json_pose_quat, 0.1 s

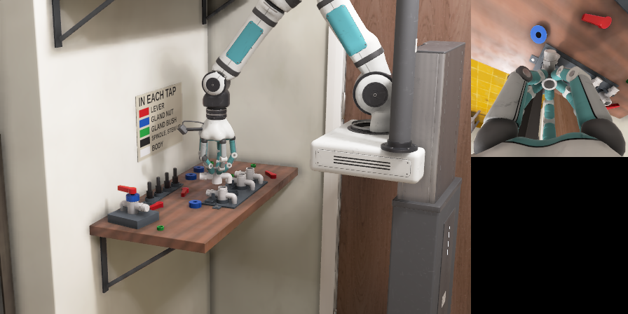R 492 118 108, 0 0 -100, -34 -94 0, 21, tips 0 -18 147, 17 -5 146, 10 15 147, -11 16 146, -18 -6 147. Base. Camera -485 1873 666, 45 -86 -25, -89 -46 0
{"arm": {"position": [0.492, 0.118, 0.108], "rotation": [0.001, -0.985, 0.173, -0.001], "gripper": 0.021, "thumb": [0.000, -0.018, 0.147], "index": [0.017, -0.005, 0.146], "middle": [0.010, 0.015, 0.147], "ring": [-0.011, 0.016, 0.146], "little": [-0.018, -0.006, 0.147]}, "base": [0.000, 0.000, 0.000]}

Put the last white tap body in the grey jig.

{"arm": {"position": [0.485, 0.074, 0.103], "rotation": [-0.003, -0.952, 0.305, -0.003], "gripper": 0.006, "thumb": [0.000, -0.007, 0.142], "index": [0.004, -0.002, 0.139], "middle": [0.001, 0.002, 0.139], "ring": [-0.005, 0.006, 0.140], "little": [-0.006, -0.001, 0.140]}}
